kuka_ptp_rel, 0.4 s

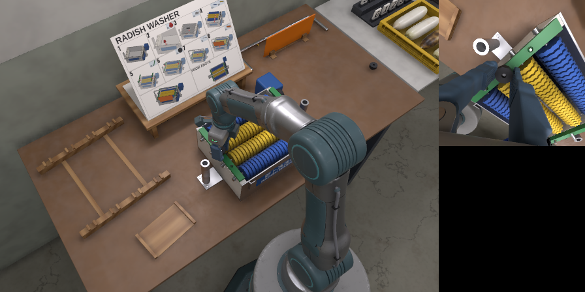R joints -8 11 116 1 53 148, 467 60 147, -1 1 -100, 63 -77 -1, 29. Torso joints 72. Base. Camera -78 342 1172, 46 -23 -86, -44 -90 0

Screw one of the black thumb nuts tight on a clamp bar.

PTP_REL {A1 0.16, A2 -0.52, A3 0.66, A4 0.08, A5 -0.30, A6 10.30}
GRIP(23.9)
